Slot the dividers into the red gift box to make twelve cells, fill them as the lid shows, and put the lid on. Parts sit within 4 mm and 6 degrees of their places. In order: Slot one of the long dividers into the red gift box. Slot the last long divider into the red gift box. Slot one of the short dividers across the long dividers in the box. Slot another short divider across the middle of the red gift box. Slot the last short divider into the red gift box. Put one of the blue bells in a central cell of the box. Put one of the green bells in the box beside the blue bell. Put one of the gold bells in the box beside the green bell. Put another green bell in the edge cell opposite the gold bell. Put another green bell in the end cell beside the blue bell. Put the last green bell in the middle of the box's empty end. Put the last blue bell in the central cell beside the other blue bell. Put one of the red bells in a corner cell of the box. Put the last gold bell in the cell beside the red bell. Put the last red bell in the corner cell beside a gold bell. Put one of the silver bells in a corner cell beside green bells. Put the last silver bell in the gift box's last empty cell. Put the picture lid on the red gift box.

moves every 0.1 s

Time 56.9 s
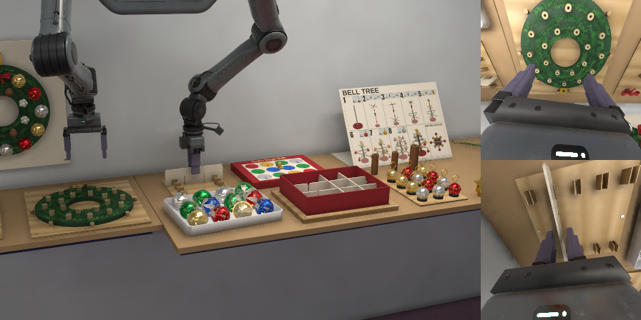C519 R462695788500600500534500406024e523579785 L386664731500600500402500482094e391573649

hold
hold
R500499500
hold
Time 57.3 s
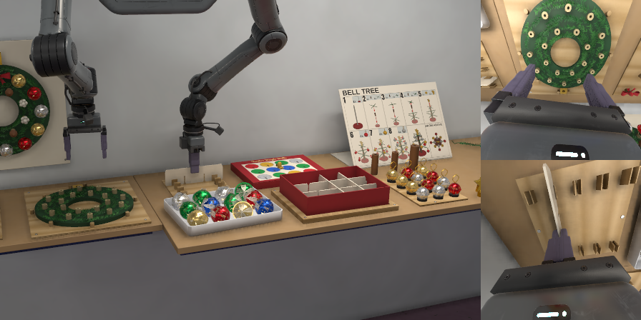C519 R462695788500600500534500406002e523579785 L386664731500600500402500482094e391573649

R500500500
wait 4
R500500499
hold
hold
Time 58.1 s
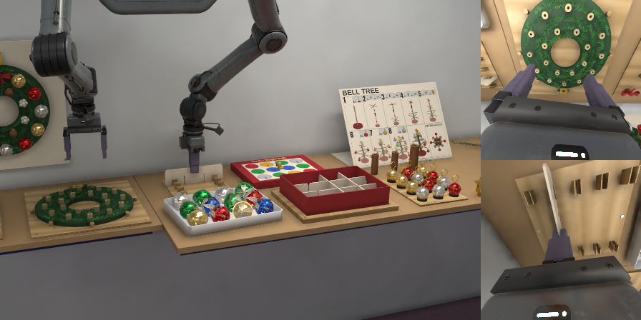C519 R462695788500600500534500406002e523579785 L386664731500600500402500482094e391573649

R500485500
R500470500
R502459500
R504454498500501500500e518485509
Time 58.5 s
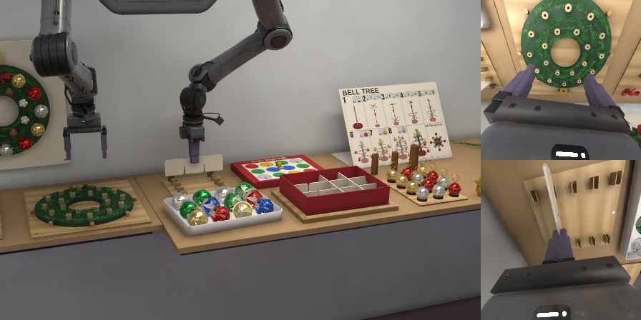C519 R462684787500600500534500406002e529576787 L386664731500600500402500482094e391573649

R510462495500504500500
R517474492500508500500
R527486487499512499500
R533495484499516499500
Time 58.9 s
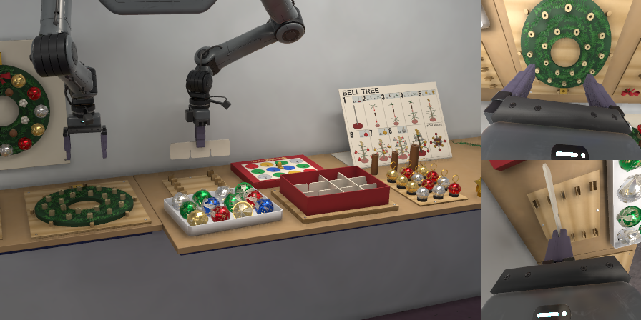C519 R470671784500600500523500403002e539571786 L386664731500600500402500482094e391573649

R537500482500518500500
R538502481500518500500
R539503482500518500500
R538502483500518500500
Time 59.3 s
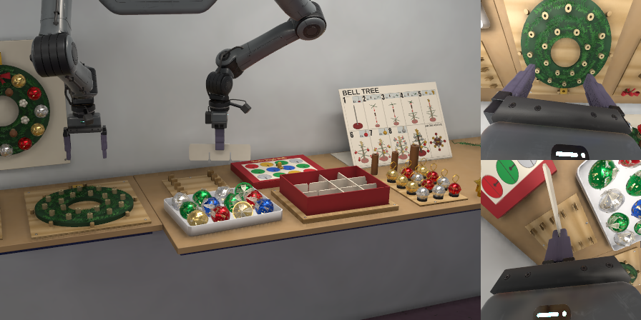C519 R486672776500600500496500400002e555567777 L386664731500600500402500482094e391573649

R538502482500518500500
R537502481500518500500
R538502481500518500500e527479481
R539502482500518500500e525477482
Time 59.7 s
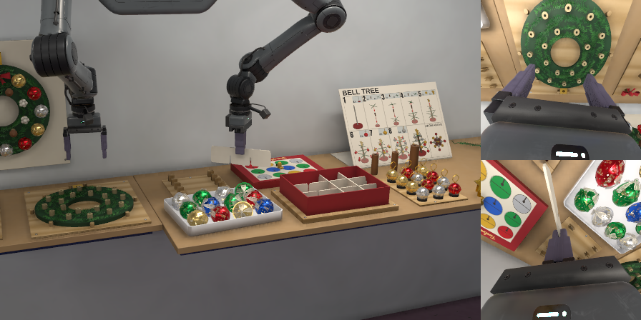C519 R503673768500600500468500405002e568559768 L386664731500600500402500482094e391573649

R538502482500518501500e522478481
R538502482500518500500
R538502481500518500500
R538502482501518500500
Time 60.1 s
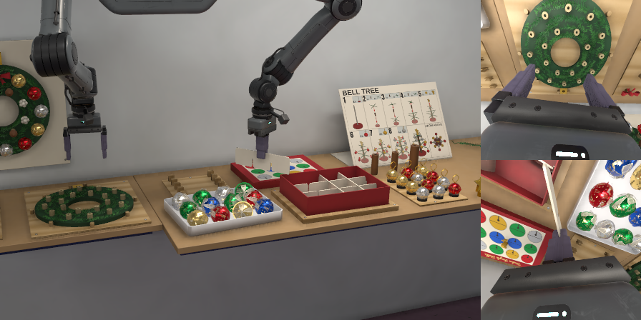C519 R520674760500600499443500418002e577549760 L386664731500600500402500482094e391573649

R538502482501518500500
R538502482500518500500
R538502482500518500500
R538502481500518500500
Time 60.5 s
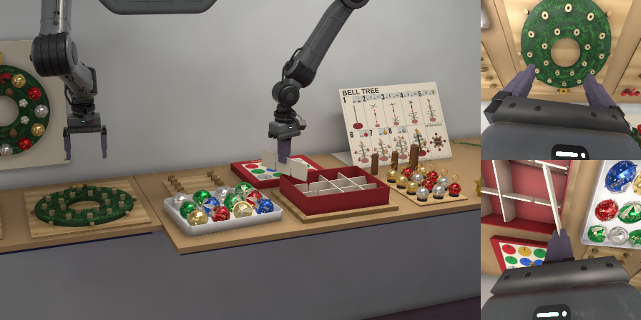C519 R537674753500600500423500437002e582541754 L386664732500600500402500482094e391573649

R539502481500518500500
R538502482500517500500
R535502484500516500500
R529501486500514500500
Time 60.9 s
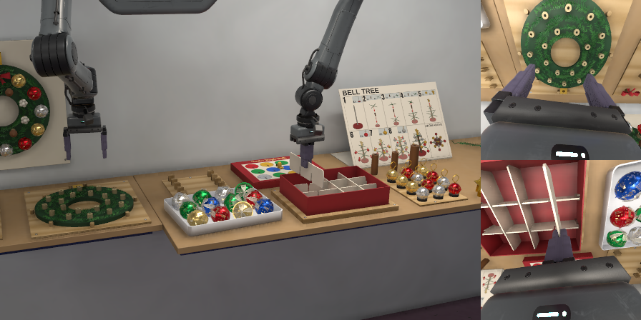C519 R554675745500600500409500459002e585535750 L386664731500600500402500482094e391573649

R516501492500508500500
R505500497
hold
hold
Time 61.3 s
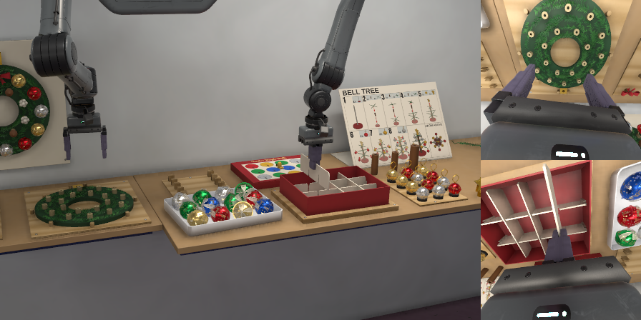C519 R558675743500600500406500466002e585534750 L386664731500600500402500482094e391573649

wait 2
R499500501
hold
R500500501
hold
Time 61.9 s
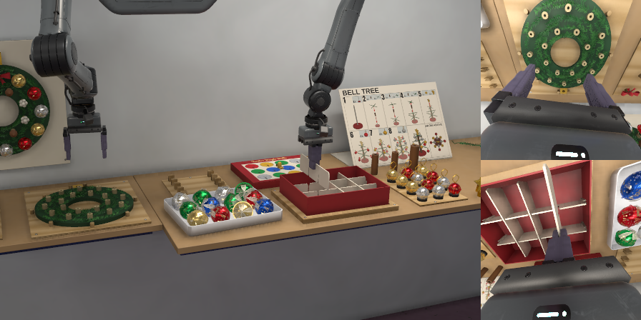C519 R558675743500600500406500466002e585534750 L386664731500600500402500482094e391573649

hold
hold
R500510500
R500520500
R499524500
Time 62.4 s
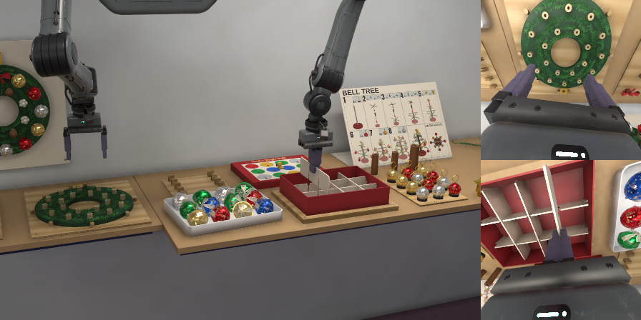C519 R558680743500600500406500466002e584538750 L386664731500600500402500482094e391573649

R500524500
R500524500
R500524500e490522504
R500522500
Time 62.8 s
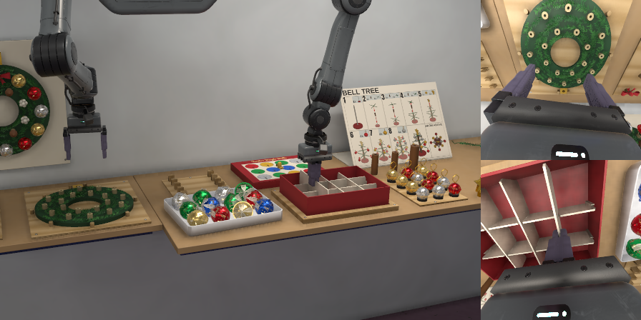C519 R558691743500600500406500466002e580548751 L386664731500600500402500482094e391573649

R500518501
R500510500
R500503500
hold
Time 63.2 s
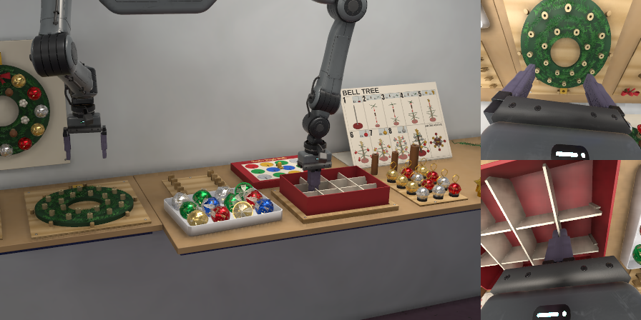C519 R558696743500600500406500466002e578553751 L386664731500600500402500482094e391573649

hold
hold
R500500500500500500522
hold
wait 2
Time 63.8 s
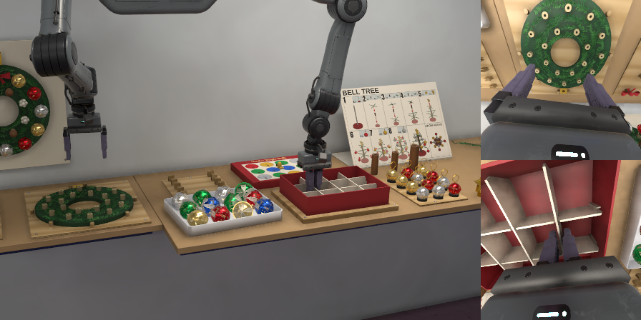C519 R558696743500600500406500466021e578553751 L386664731500600500402500482094e391573649

hold
hold
R500498500
R500486500
R499472500
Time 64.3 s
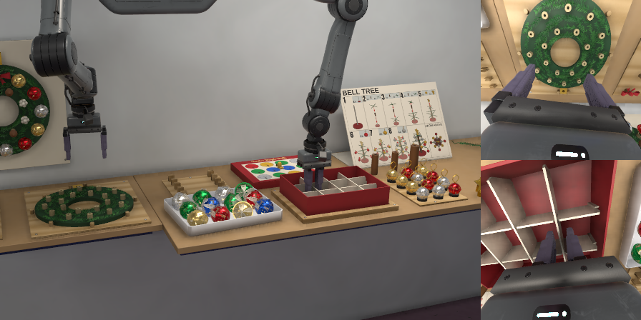C519 R558693743500600500406500466024e579550751 L386664731500600500402500482094e391573649

R498463499
R492463497500501500500
R481473493502505500500
R470485490504509500539
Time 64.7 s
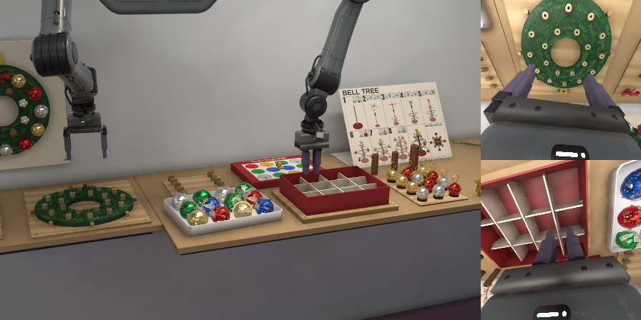C519 R554678742500600502405501469024e584539750 L386664732500600500402500482094e391573649

R460496485504512500500
R454503484505513500500
R451506484505513500500
R452505483505513500500e485536493
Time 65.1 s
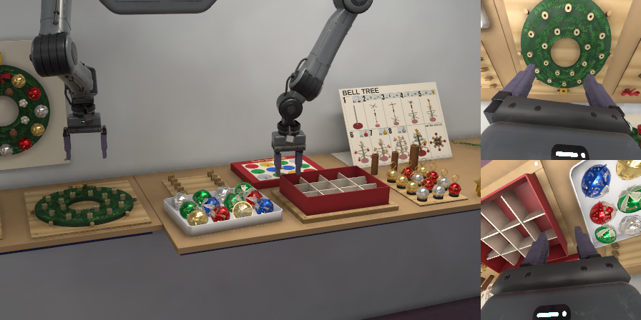C519 R535678735501600508401502487059e581548747 L386664731500600500402500482094e391573649

R452505484506513500500e481539491
R452505484506513500500e477541486
R452505482505513500500e473542483
R452505483505513499500e468543481
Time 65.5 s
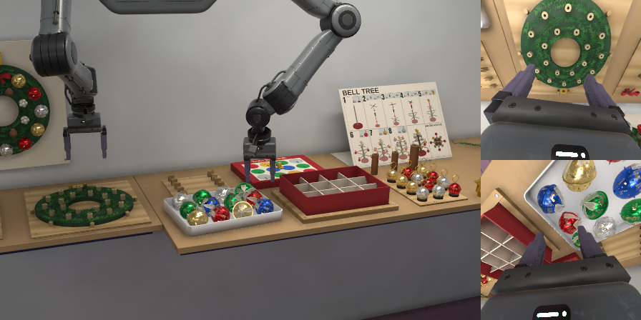C519 R514681727504599516400503508063e571566742 L386664731500600500402500482094e391573649

R452505485506513499500e462544479
R452505484506513500500e457541477
R453505483505513500500e452538476
R454504484505513500500e449534476
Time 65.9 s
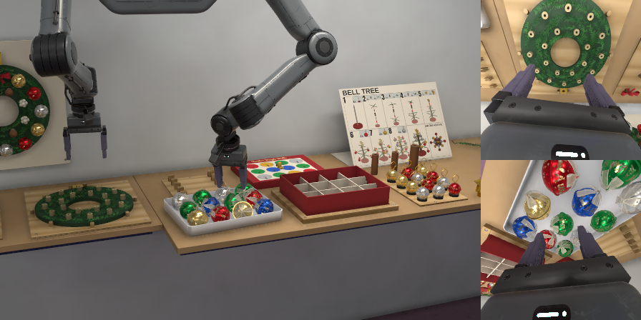C519 R493683720508597522404502528063e553584731 L386664731500600500402500482094e391573649

R458504486505512500500e451527477
R465503488504510499500
R481501494
R494500499501502500500
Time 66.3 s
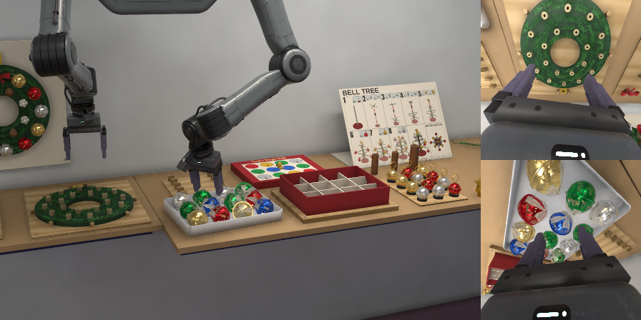C519 R478684714512596526409500541063e536593723 L386664731500600500402500482094e391573649

hold
hold
hold
hold
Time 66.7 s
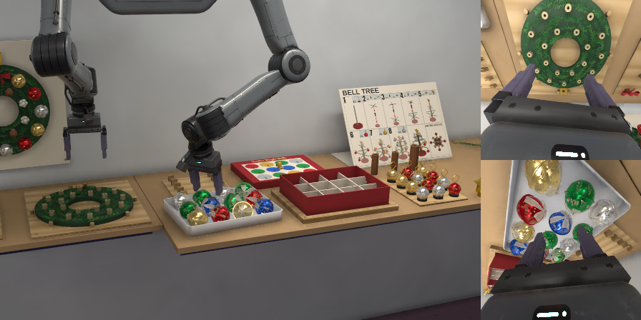C519 R478684715512596526409500542063e535593723 L386664731500600500402500482094e391573649

R501501499
R501501499
hold
hold
hold
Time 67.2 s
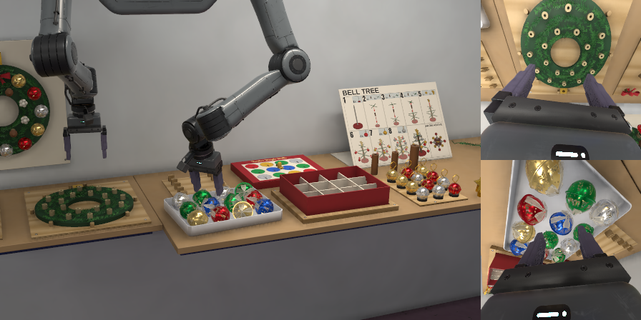C519 R478684715512596526409500542063e536593723 L386664731500600500402500482094e391573649

R501508502
R502516504
R503520506
R502521506
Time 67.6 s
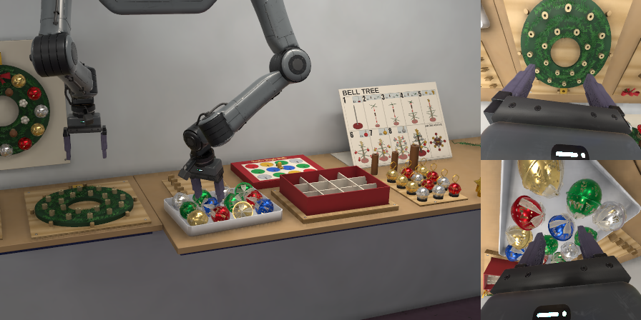C519 R479691717512596527409500542063e536592722 L386664731500600500402500482094e391573649

R502520505
R502516504499500501500e501500503
R501509503
hold
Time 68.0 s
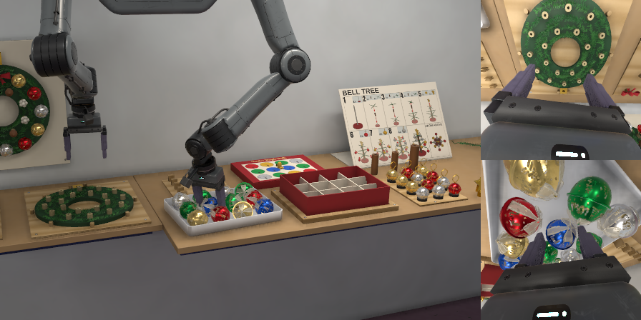C519 R480697718512596526409500542063e536592723 L386664732500600500402500482094e391573649

hold
R500500499500499500480
hold
R500500500500500500500
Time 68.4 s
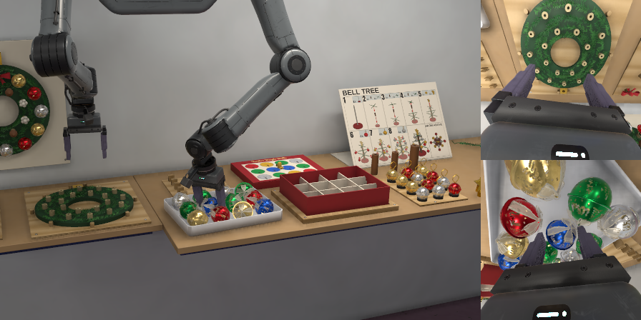C519 R480697718511596526409500541055e536592723 L386664731500600500402500482094e391573649

hold
hold
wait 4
R500485500
R501469501
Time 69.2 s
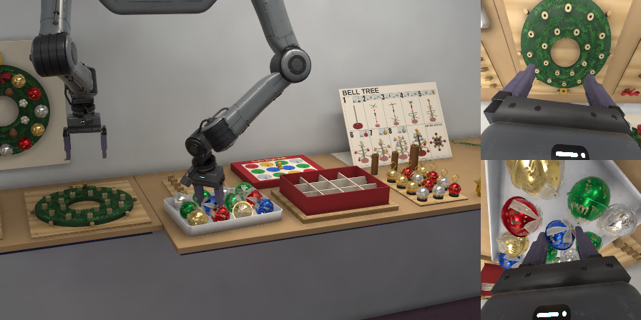C519 R480694718511596526409499541053e537592723 L386664731500600500402500482094e391573649

R505460502
R511457503
R523465507498498500500e528485499
R535477511497496500500e544475500
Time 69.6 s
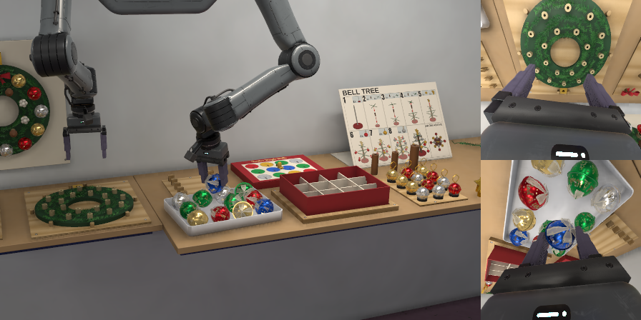C519 R484677720510597524408500540053e545588725 L386664731500600500402500482094e391573649

R545489514497494501500
R548496516496494501500
R550499517495494501500
R550500516495494502500
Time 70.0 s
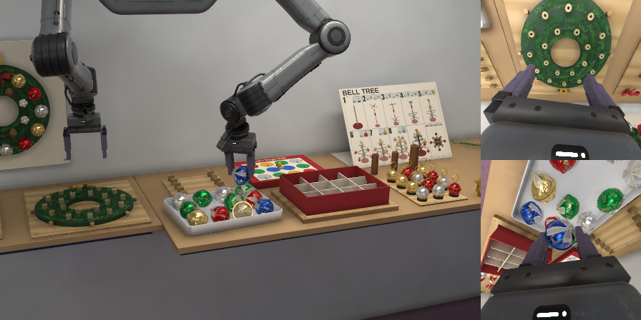C519 R505675727508598519405501532053e567572733 L386664732500600500402500482094e391573649

R551501515495494502500
R550500515495495501500
R550500515495495501500
R550500515495494502500
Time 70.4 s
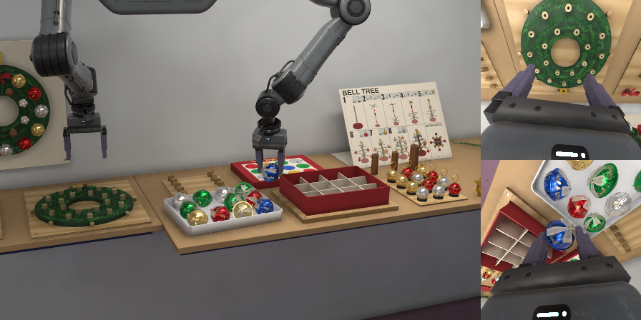C519 R527675734505599513403501524053e580552741 L386664731500600500402500482094e391573649

R551500515495494502500
R550500515495494501500
R550501516495494501500
R549502515495494501500
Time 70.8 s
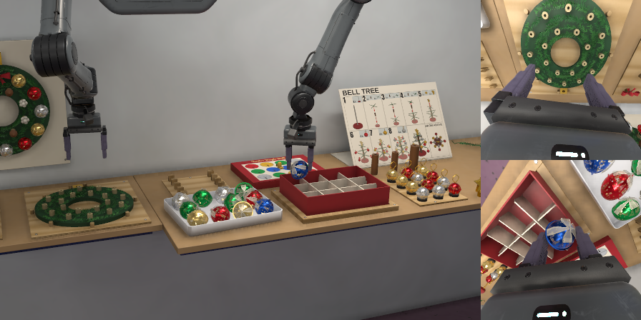C519 R549675741501600506401500514053e585538746 L386664731500600500402500482094e391573649

R545506514495495501500
R537513511496495501500
R523523507
R511530504e492526502
